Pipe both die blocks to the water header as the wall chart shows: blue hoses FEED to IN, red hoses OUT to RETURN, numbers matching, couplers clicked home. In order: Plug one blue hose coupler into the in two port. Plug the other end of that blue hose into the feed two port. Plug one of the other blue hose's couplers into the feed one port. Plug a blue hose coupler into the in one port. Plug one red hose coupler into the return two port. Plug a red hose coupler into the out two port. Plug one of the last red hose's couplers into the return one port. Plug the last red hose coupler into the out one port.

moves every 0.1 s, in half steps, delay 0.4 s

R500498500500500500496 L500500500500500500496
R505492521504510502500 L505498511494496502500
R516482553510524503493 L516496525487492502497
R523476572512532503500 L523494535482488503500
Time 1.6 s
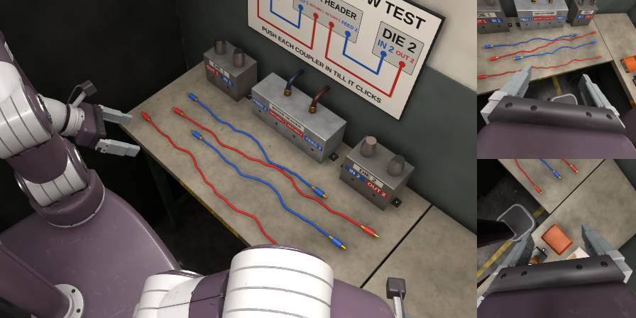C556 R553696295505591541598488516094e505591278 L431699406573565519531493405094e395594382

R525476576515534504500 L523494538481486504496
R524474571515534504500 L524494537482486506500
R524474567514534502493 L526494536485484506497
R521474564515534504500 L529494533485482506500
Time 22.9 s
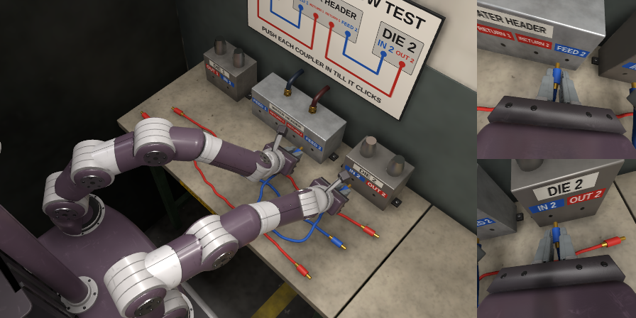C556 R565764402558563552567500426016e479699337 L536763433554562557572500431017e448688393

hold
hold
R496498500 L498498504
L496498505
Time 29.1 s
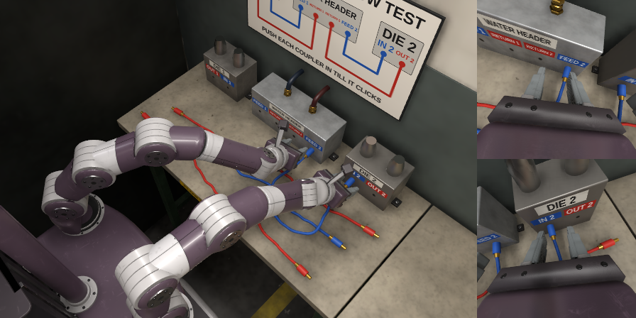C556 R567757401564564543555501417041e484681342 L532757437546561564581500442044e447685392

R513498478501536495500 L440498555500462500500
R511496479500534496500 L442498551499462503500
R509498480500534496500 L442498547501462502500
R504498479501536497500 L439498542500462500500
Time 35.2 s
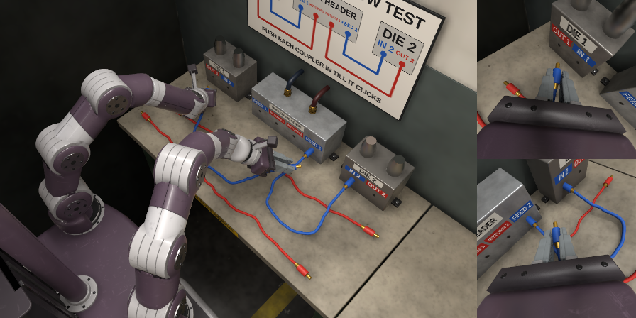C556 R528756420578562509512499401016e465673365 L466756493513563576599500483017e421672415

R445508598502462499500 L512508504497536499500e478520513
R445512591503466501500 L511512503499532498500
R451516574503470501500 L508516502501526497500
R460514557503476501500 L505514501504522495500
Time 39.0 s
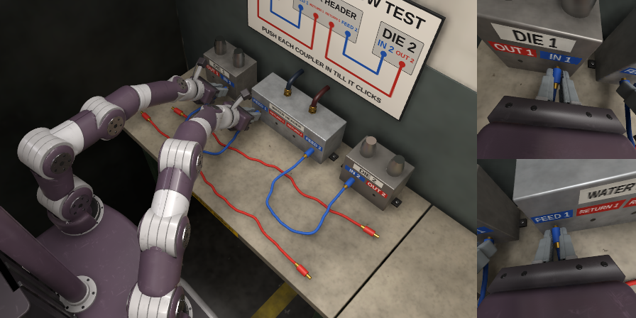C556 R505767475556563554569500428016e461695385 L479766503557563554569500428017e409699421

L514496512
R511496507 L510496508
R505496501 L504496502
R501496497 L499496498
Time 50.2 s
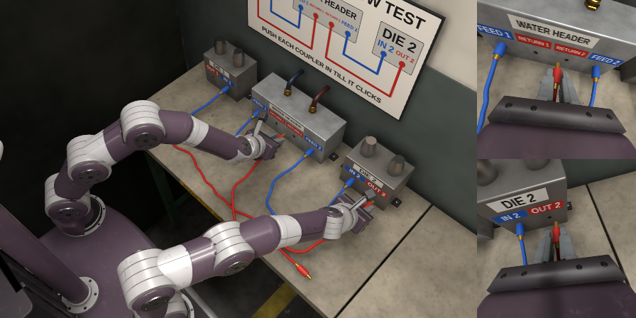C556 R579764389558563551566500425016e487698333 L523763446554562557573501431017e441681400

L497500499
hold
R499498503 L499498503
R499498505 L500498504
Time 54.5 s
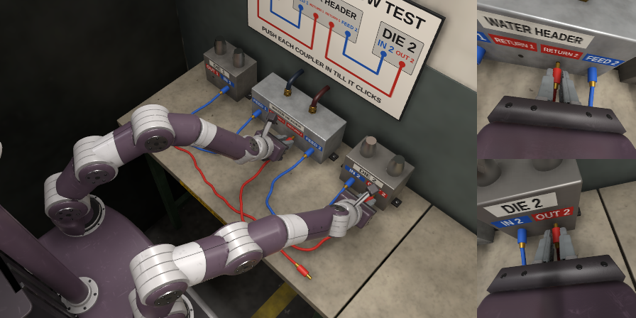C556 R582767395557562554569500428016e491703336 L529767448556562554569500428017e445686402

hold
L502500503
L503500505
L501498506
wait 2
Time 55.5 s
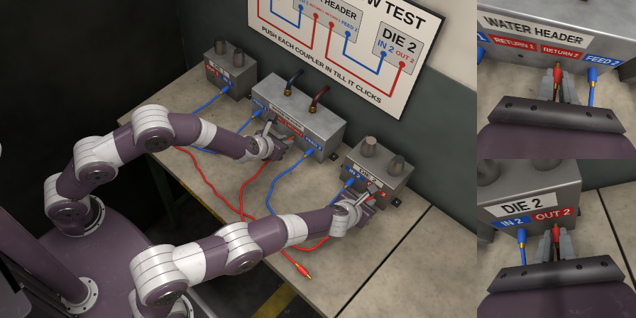C556 R582767395557562554569500428016e491703336 L529767448556562554569500428017e445686402

hold
L505498504
L504500502
L504498502
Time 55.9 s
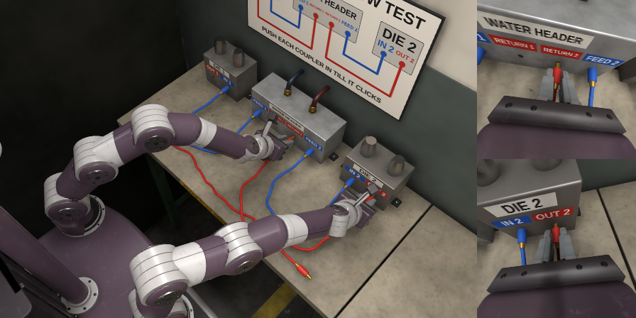C556 R582767395557562554569500428016e491703336 L529766448556563554569500428017e445686402

L503498505500502500500
hold
L502498503503500501500
L502498503
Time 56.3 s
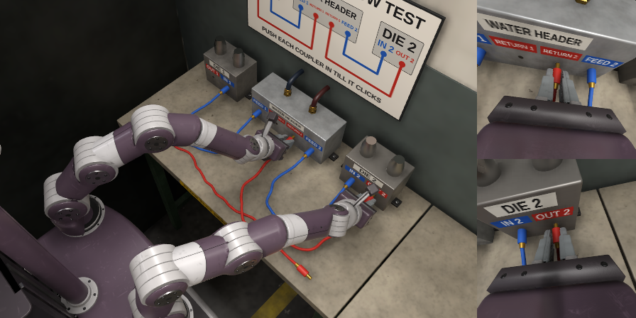C556 R582767395557562554569500428016e492703336 L529766448556562555570500428017e445687402

L502498503500500500500
L503498505
L503498505500500500500
L503498505
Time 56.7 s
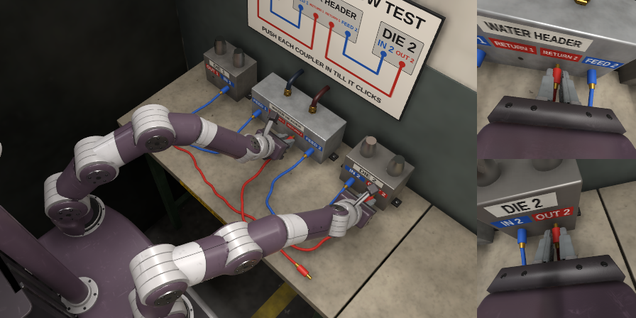C556 R582767395557562554569500428016e491703336 L530766448556562555570501428017e445687402

L504498507500500500500
L504498507498500501500
L503498505
hold
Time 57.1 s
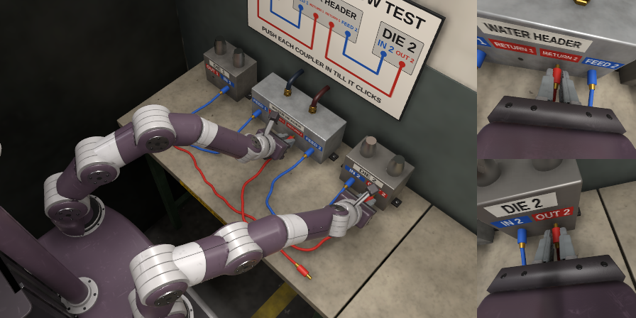C556 R582767395557562554569500428016e491703336 L530766449555563555570501428017e446687402

L501500506500498500500
L504500507
hold
L502500508500500500500
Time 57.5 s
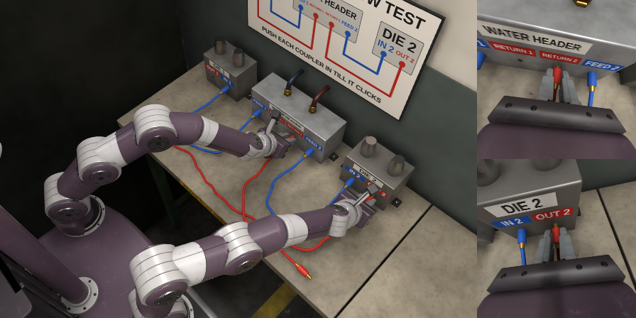C556 R582767395557562554569500428016e491703336 L531766449555564555570501428017e446687403

L503498510
L503500510500500500500
L505500509500500500500
L505500509498500501500
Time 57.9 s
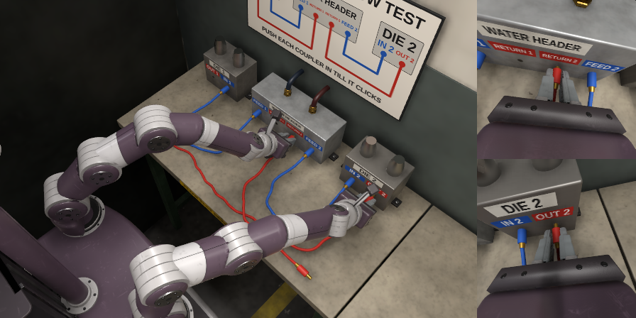C556 R582767395557562554569500428016e492703336 L531766449554564555570502429017e446687403

R499500503 L499500503500500500500
hold
hold
hold
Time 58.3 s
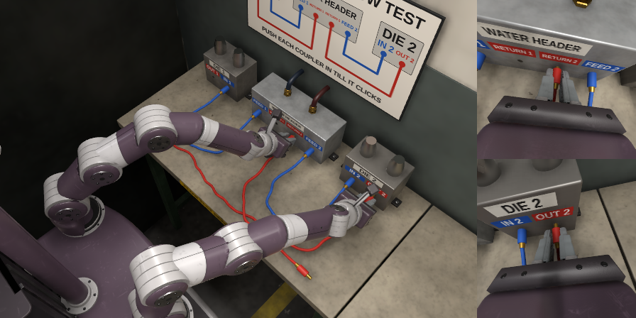C556 R582767395557562554569500428016e492703336 L531766449553565554570502429017e446687403

hold
R504500507 L503500505
R510500513 L506500510
R515498517 L511500514
R516500519500500500500 L515500517
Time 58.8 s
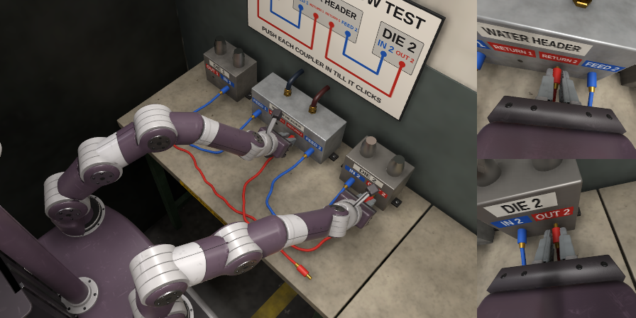C556 R582767395557561554569500428016e491703336 L531766449553565554570502429017e446687403

R520500521 L519500519
R522500524 L522500522
R522500524 L523500523
R521500523 L521500523
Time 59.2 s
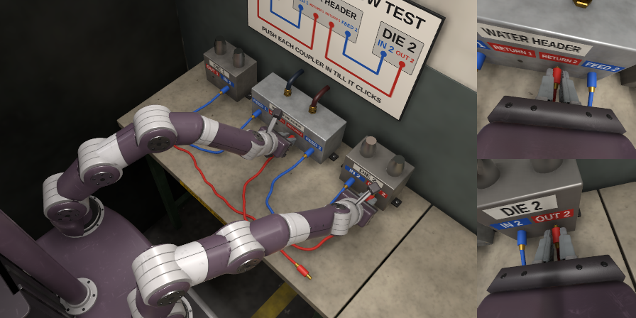C556 R583767395556562554569500428016e493703337 L531766449553566554570502429017e447688403

R515500517 L515500517
R507500512 L508500509
R502500508 L503500505
R498500504 L499500503
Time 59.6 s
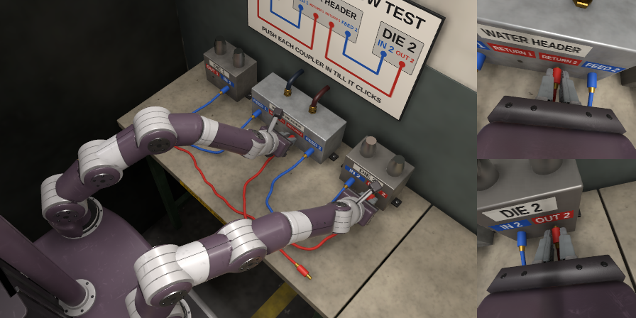C556 R583767396556563553569500428016e495702339 L531766450552566554570502429017e448689404

L499500503
hold
hold
R501500506 L501500506
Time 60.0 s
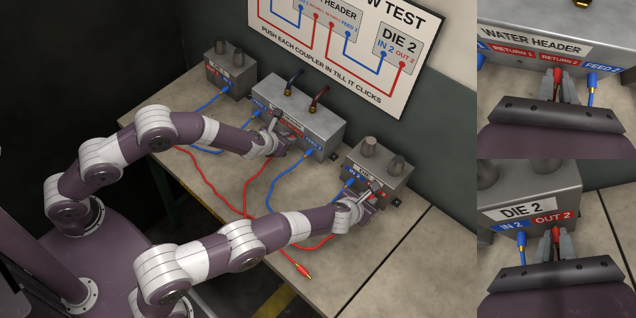C556 R583767396557562554569500427016e493702338 L531766450553565554570502429017e447688403

R504500511 L505500509
R508500514 L509500511
R511500514 L511500514
R513500518 L514500515
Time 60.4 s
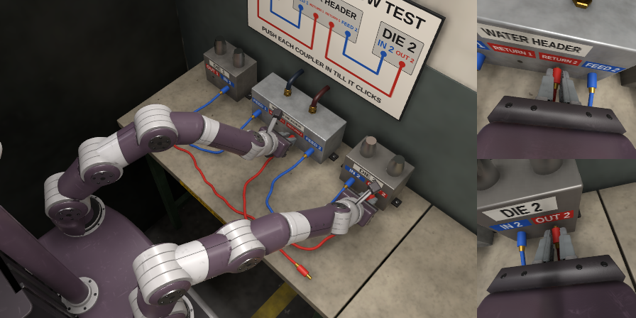C556 R583767396557562554569500427016e493702337 L531766450553565554570502429017e447687403

R514500520 L515500517
R517500520 L518500517
R518500522 L519500519
L520500521
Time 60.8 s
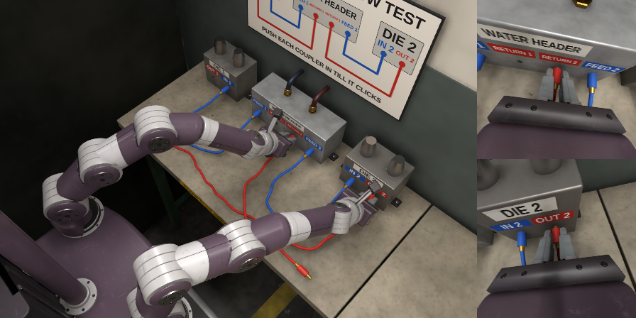C556 R583767396557563554569500427016e494702338 L531766450553565554570502429017e447688403

R519500524 L521500523
R521500523 L519500519
R516500519 L519498519
R517500520
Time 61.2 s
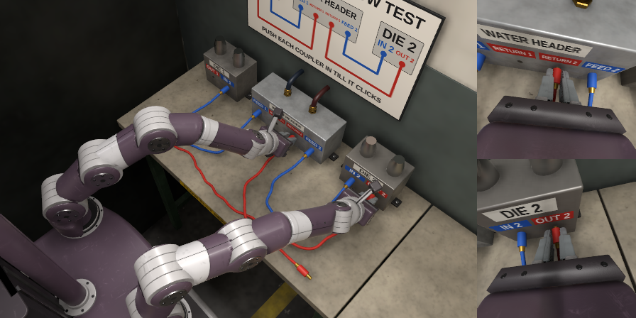C556 R583767396556563553569500427016e495702339 L531766450553566554570502429017e447689404

hold
hold
R509500515 L513498513
R502502508 L507498508
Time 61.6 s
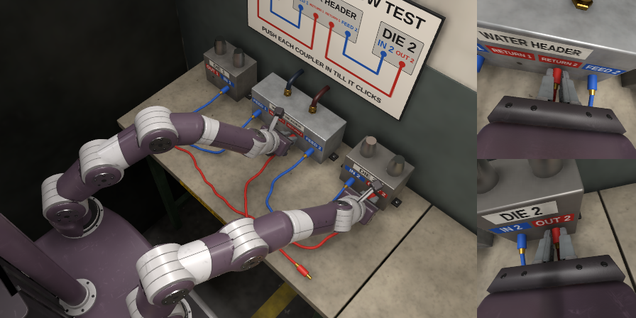C556 R584767396556563554569500428016e496702339 L532766451553566554570502429016e448689404

R498502504 L501498502
R496502500 L497498499
hold
hold
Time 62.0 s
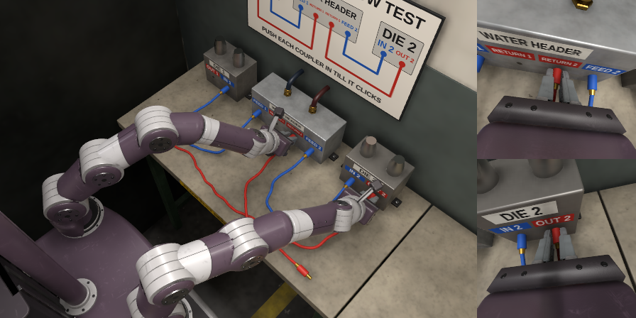C556 R584767396557563553569500427016e495702339 L532766451553566554570502429016e448689404

R498498504500500500519 L499498503500500500519
R500496504 L500498504
hold
hold
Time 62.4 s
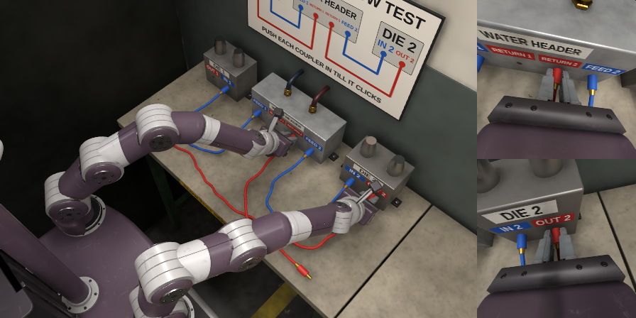C556 R584767396557562554569500427016e493702338 L532766450553565554570502429017e447688403

hold
L496498498
hold
hold
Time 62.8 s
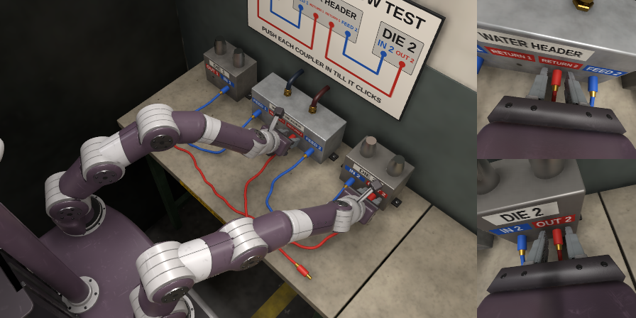C556 R584767397557562554569500427035e494702338 L532766451553565554570502429036e447688404

hold
hold
R497496499
hold
L496498500
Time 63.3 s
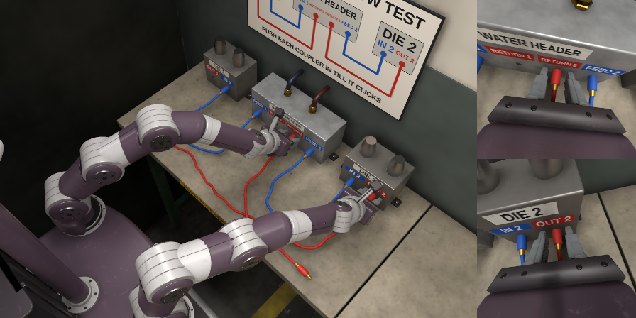C556 R584767397557562554569500427035e494702338 L532766451553565554570502429036e447688403

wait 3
R486472485500508500500 L481472492503490493500
R474450469500518500505 L462448490504482491505
R469456460496526505500 L431450502502476492500
R471474459495532510504 L407468521501470497504
R476484463495534510500 L404482539500466500500
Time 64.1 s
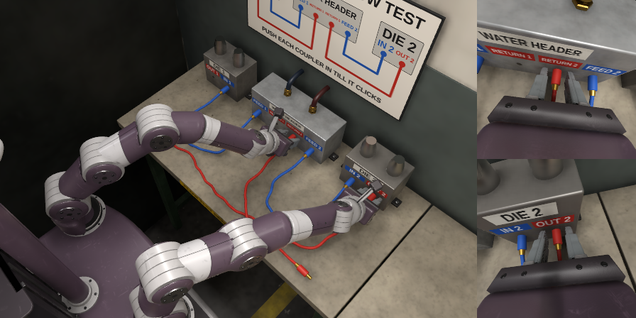C556 R584766396557562554568500427035e494702338 L532766451553565555571502429036e447688403

R479490466495532508500 L408490548501466502500
R484496470498534501500 L411494558501464502500
R488498472501536497500 L416496562500464500500
R487500471500538496500 L414496563500464500500
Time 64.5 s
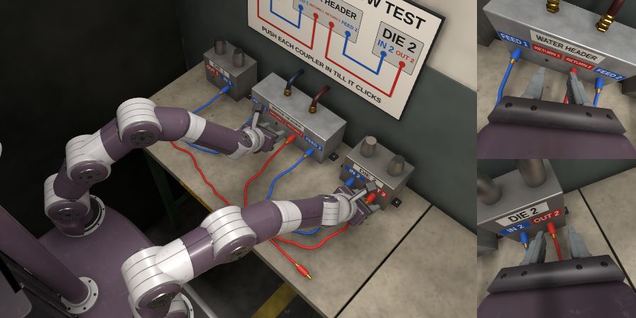C556 R579758388565565540552501414044e488686337 L516756452545561565583499444044e439678400

R482500471500538496500 L412498560499462503500
R475500466500536496500 L407498551501462502500
R468498463500536496500 L402498543501464502500
R462498460500538496500 L398498536500464500500
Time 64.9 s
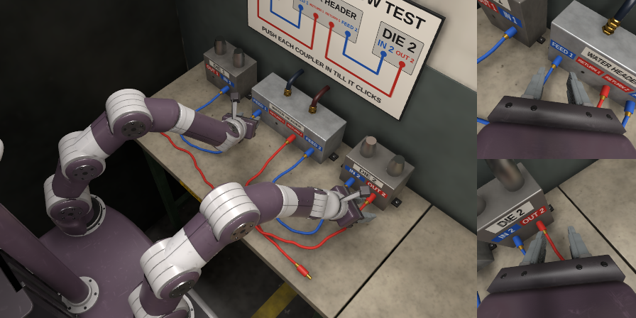C556 R576756381572566522528501404044e489672341 L498756465527561574594499467044e434675403

R456500459501538497500 L396498532500462500500
R452500459499538498500 L398498528501462502500
R449500458499538498500 L398500524501462502500
R446500460500538500500 L397500520500464500500
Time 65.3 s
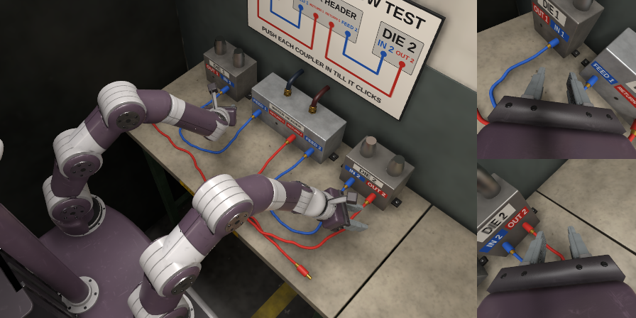C556 R571756374578563501501500400044e486670344 L478755475506561579600499493044e430673407

R441500461500538500500 L397498515498464501500
R436500464498538501500 L400498511499462503500
R434504465498538501500 L402500508501462502500
R431510467499538503500 L404508504501464502500
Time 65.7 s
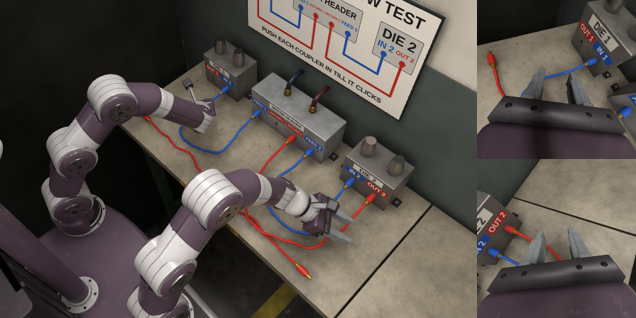C556 R560756365576562479473501404044e482669346 L456756481484561577598499521044e425671410

R428518469501538502500 L405516501500464500500
R423528469500538500500 L404526499500462500500
R424536471498536501500 L409532496501464502500
R450526483499524503500 L444522496501476502500
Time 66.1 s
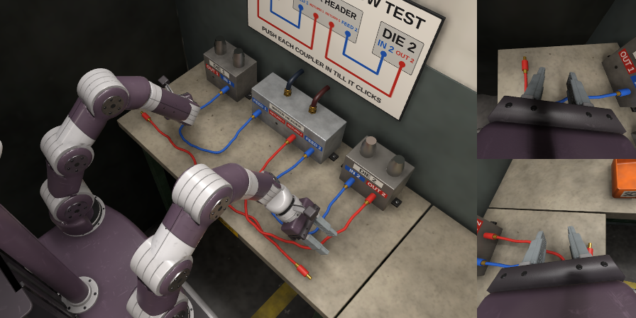C556 R547757357568561459448500415044e477668348 L435756484464561570589499546044e420669413

R481510492 L479506496
hold
R498498497500502500500
R499498498
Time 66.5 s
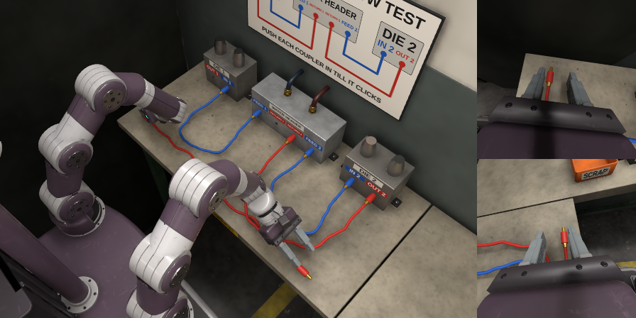C556 R531763351555561443428500431044e475670352 L416762483448561559574499567044e417671419

hold
hold
hold
R498500497 L502498499
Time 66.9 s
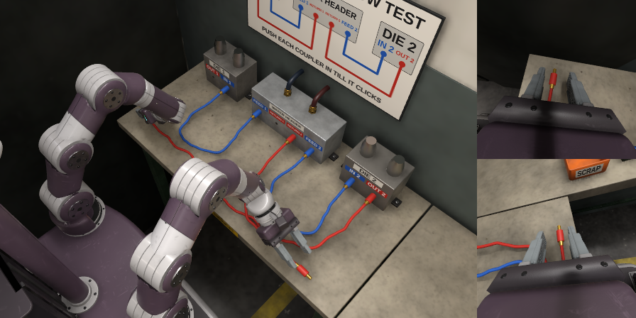C556 R530763351553561442426500433044e475670353 L415762483446561558573499568044e417672419

hold
hold
hold
R508522486501502502492 L489530504497502499492
R513546476501504502500 L480560510497504499500
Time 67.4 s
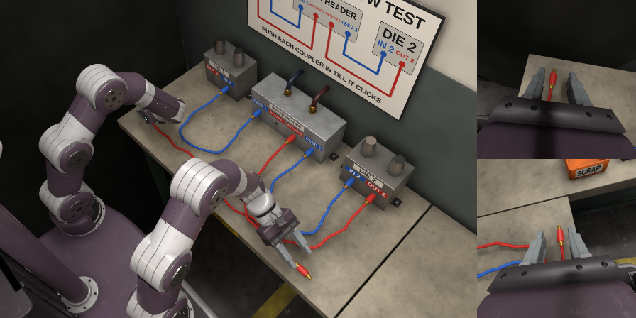C556 R530763351553561442426500433044e475670353 L415762483446561558573499568044e417672420

R509550483 L486558508
R503540493 L494542501500502500500
R498522497 L496522498
R496506498500500500500 L498506497
hold
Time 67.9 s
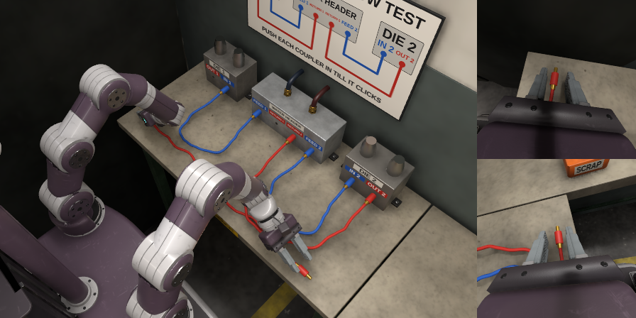C556 R532769348552562441425500434036e479673355 L413769484447562558574500567036e418675423

R499498498500500500464 L499500498500500500464
hold
hold
hold
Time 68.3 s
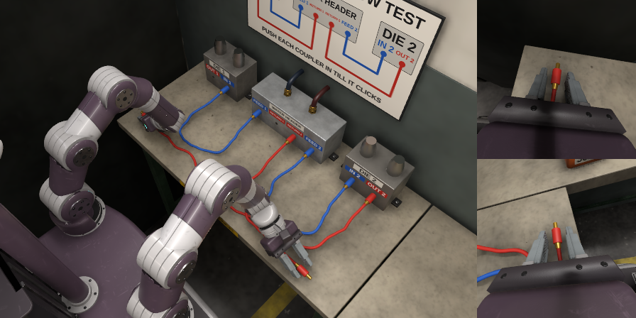C556 R532774347552562441425500434036e481677357 L412775485447562558574500567037e420679425

hold
hold
R484472489502498499500 L492468491
R468446477502494499500 L488438484499504498500
